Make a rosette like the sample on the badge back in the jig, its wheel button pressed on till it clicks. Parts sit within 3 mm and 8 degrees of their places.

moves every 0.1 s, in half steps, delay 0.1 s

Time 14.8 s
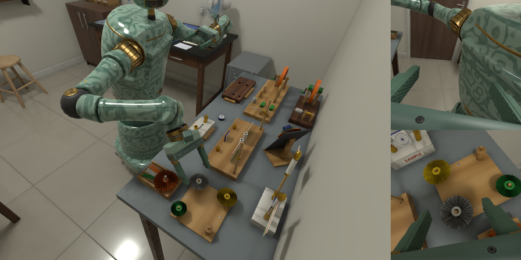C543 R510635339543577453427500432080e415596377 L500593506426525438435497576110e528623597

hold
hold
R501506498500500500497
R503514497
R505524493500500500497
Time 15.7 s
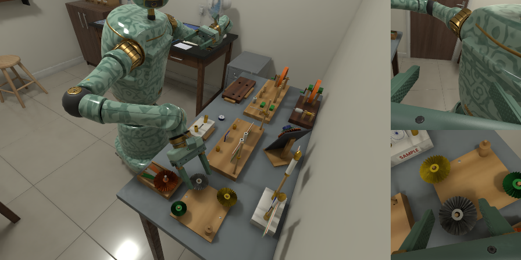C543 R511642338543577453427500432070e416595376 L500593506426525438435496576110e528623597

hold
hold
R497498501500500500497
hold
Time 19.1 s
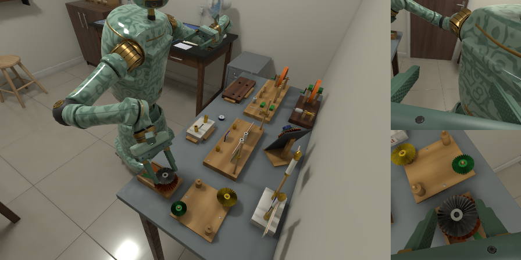C543 R485637339543577454427500432059e395614387 L500593506426525438435497576110e528623597

hold
hold
R499506502
R499514502
R500518500
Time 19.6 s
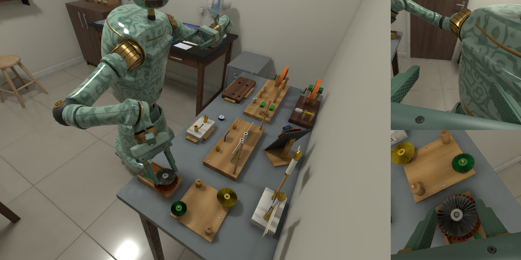C543 R485639339543577454427500432059e395615387 L500593506426525438435497576110e528623597

R498516499500500500514
hold
R499502502
hold
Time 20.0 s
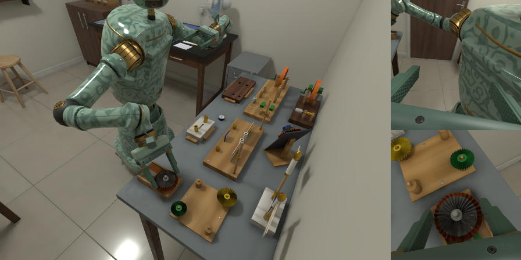C543 R484641339543577454427500432073e395616388 L500593506426525438435497576110e528623597

hold
hold
R498490499
R498480499
R501468496
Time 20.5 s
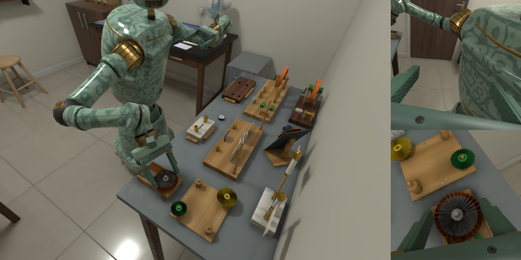C543 R484640339543577454427500432073e395615387 L500593506426525438435496576110e528623597

R506460490499500497490
R513466473
R520480456
R531496439
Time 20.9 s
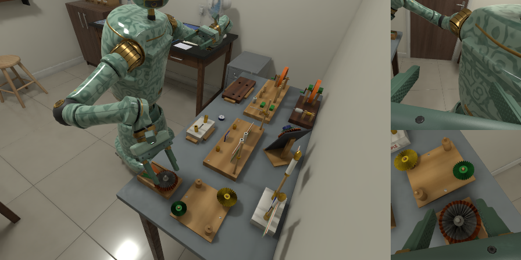C543 R487633333544577453427500432063e399612384 L500593506426525438435497576110e528623597

R535504428498500499500
R534506432
R527506442
R518504460
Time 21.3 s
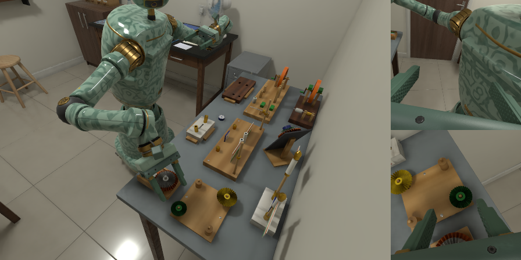C543 R493634321544577453427500432063e407605379 L500593506426525438435496576110e528623597

R510500476
R504500489
hold
hold
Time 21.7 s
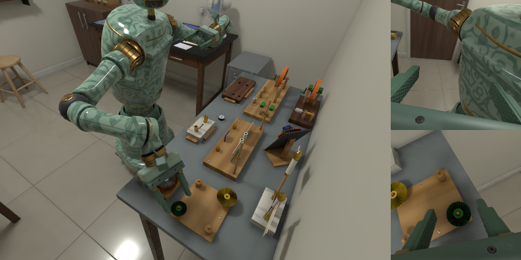C543 R496635316544576453427500432063e410602378 L500593506426525438435497576110e528623597

hold
R500506500498500499497
R503514499
R503524497500500500497
R504530495502500501497
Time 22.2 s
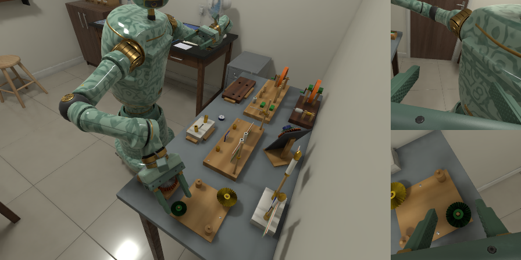C543 R496637316544576452427499432059e410603378 L500593506426525438435496576110e528623597

R501528496500500500497
R501518498500500500496
R500508500
hold
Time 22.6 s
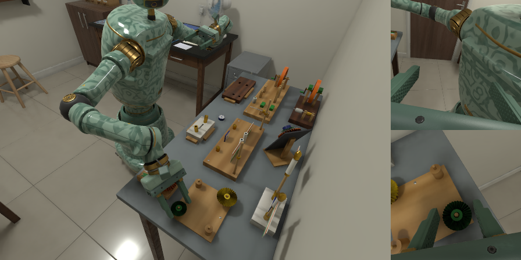C543 R497642315544576453427500432053e410602378 L500593506426525438435496576110e528623597

R499500502
R497500501500500500497
hold
R500498500500500500497
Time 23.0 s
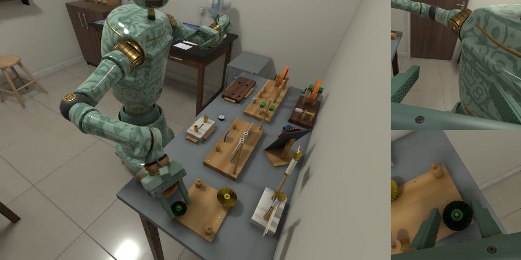C543 R496642315544576453427500432050e410602378 L500593506426525438435496576110e528623597

hold
R499498502498500499497
hold
R498498499500500500497
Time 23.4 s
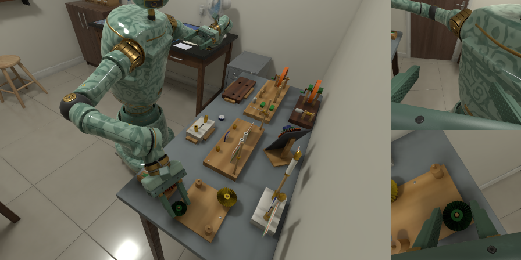C543 R497642315544576452427499432044e410603378 L500593506426525438435496576110e528623597

R500498500
R500498500500500500497
hold
hold
R499490502
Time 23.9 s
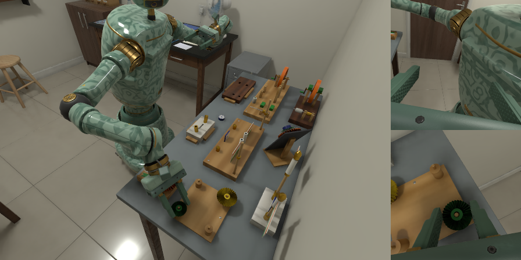C543 R497642315544576452427499432044e410602378 L500593506426525438435496576110e528623597

R499478502500500500497
R498460506
R494448510
R484454528
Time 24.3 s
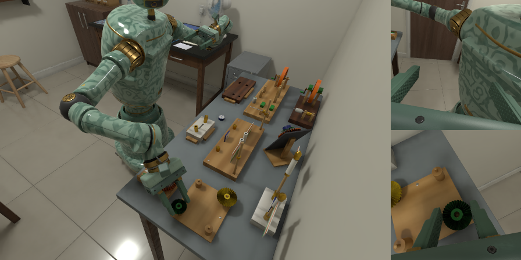C543 R496636316544576452427499432044e410602378 L500593506426525438435496576110e528623597

R475468546
R465486566
R458496578e450542528
R460500574e453530527
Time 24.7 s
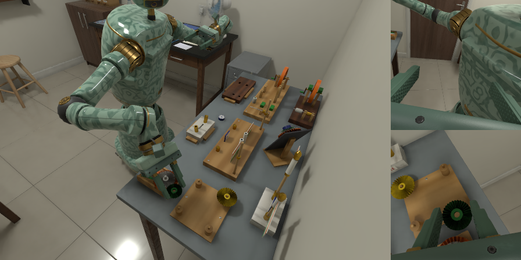C543 R491631327544576452427499432044e402610383 L500593506426525438435496576110e528623597

R466502564
R478512545
R487522527
R493524512
